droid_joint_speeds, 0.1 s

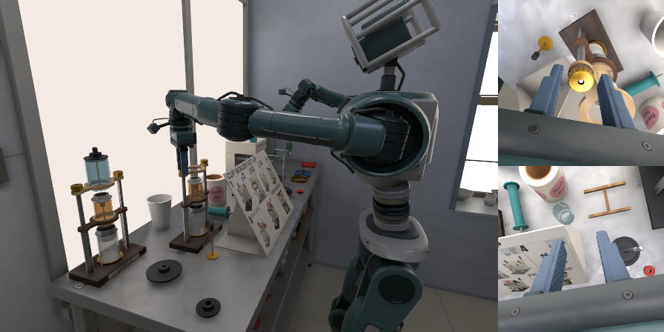R joints 125 83 -101 130 -97 81 47, 420 -327 362, 57 0 -82, 1 -100 1, 35. L joints 97 21 -90 56 -86 96 82, 600 164 279, 0 0 -100, 73 -69 0, 40. Torso joints 493. Base. Camera 113 872 508, 34 -91 -26, -94 -35 0

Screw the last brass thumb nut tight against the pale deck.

[0.00, 0.00, 0.00, 0.00, 0.00, 0.00, 0.00, 0.68, 0.00, 0.00, 0.00, 0.00, 0.00, 0.00, 0.00, 1.00, 0.000, 0.000, 0.000, 0.00]
